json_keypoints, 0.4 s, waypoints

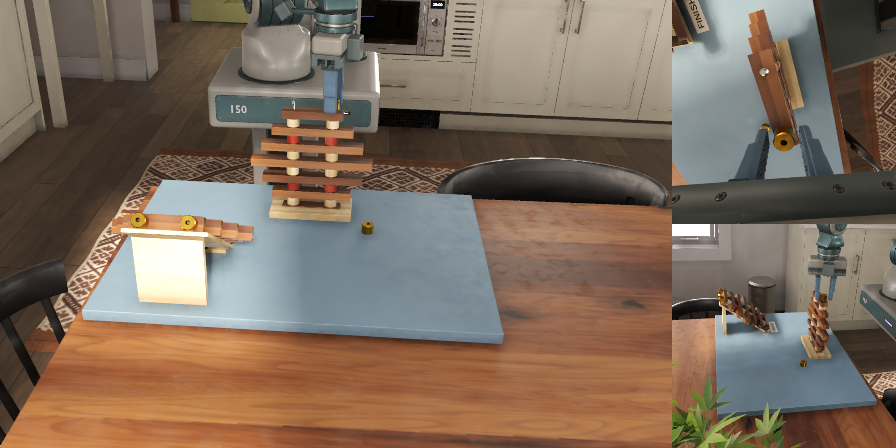R 424 133 989, 0 0 -100, -98 21 0, 31. Camera 1604 166 1402, -88 -2 -48, -3 100 3
{"arm": {"points": [423.6, 133.1, 1109.4, 449.2, 128.0, 989.5, 399.0, 138.6, 989.3]}}

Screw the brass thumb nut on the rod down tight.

{"arm": {"points": [424.1, 133.4, 1109.8, 444.3, 149.7, 989.9, 404.8, 116.7, 989.8]}}
